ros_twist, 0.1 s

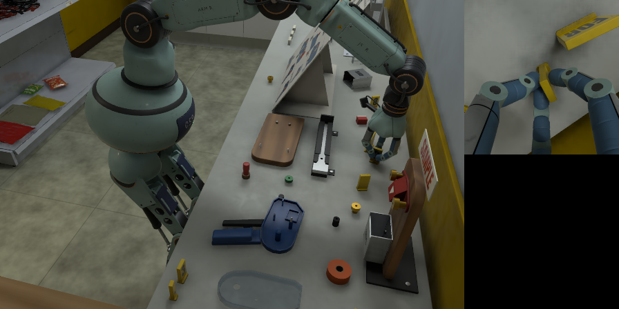R 629 -49 37, -6 11 -99, 96 27 -3, 9, tips 0 -8 148, 14 9 148, -11 6 147. Base. Camera 463 -983 704, -20 76 -62, 97 25 0

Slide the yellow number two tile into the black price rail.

twist: {linear: {x: 0.000, y: 0.000, z: 0.000}, angular: {x: 0.00, y: 0.00, z: 0.00}}
gripper: {position: 0.006}
thumb: {thumb_x: 0.000, thumb_y: 0.000, thumb_z: 0.000}
index: {index_x: 0.000, index_y: 0.000, index_z: 0.000}
middle: {middle_x: 0.013, middle_y: -0.010, middle_z: -0.001}
cmd_vel: {linear: {x: 0.000, y: 0.000}, angular: {z: 0.00}}
